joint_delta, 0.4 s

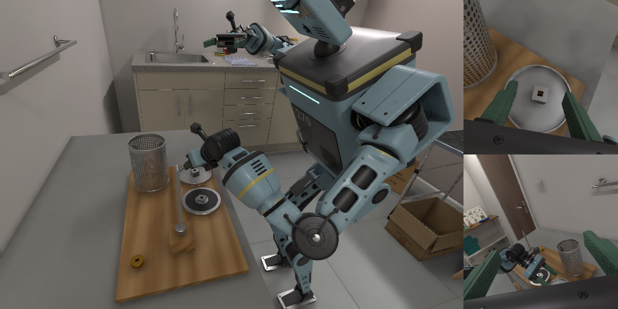R joints 105 114 -54 142 -14 22 -49, 372 -272 422, 65 76 -7, 75 -65 -9, 110. L joints 71 19 -49 108 -125 73 -8, 504 -36 82, 24 -67 -71, -94 -35 1, 60. Torso joints 364. Base. Camera 612 631 533, -28 -81 -52, -96 29 7

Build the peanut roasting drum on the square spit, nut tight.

R501500499500500500499500 L498474485462479478491500
